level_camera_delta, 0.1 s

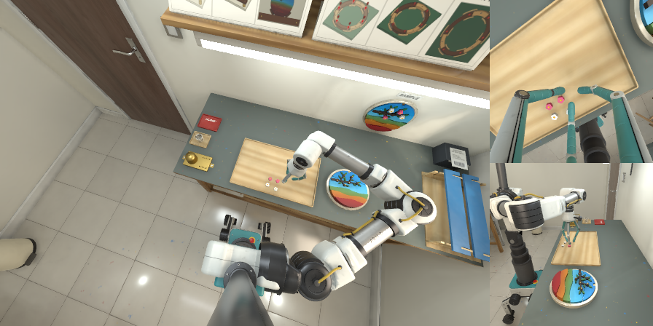R 224 872 256, 1 100 0, 19 0 -98, 30, tips 0 -22 199, 19 11 199, -18 11 199. Base. Camera 946, 0 93 36, 100 1 0

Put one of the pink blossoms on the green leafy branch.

R454524497500496501501t500499500i500499500m500500500 B500500500
